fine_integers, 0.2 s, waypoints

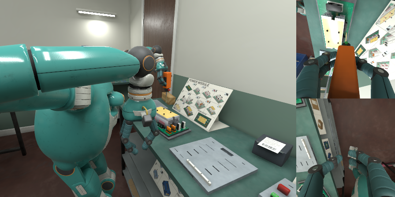R 271 -397 221, 0 1 -100, -97 -25 0, 14, tips 0 -16 145, 12 14 146, -12 15 146. L 469 217 276, 29 -37 -88, 81 59 1, 36, tips 0 26 145, 12 -26 146, -12 -26 146. Base. Camera 261 -755 482, 8 95 -31, 100 -8 2
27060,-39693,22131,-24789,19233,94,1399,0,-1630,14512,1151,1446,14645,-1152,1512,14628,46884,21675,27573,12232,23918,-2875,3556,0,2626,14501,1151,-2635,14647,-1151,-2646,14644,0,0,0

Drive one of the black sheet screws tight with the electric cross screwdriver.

27035,-39689,22141,-24783,19228,91,1399,0,-1571,14520,1151,1368,14620,-1152,1522,14623,45823,18848,27077,13248,23402,-3306,2097,0,-372,13199,1151,-135,13748,-1151,-146,13746,-4,0,2
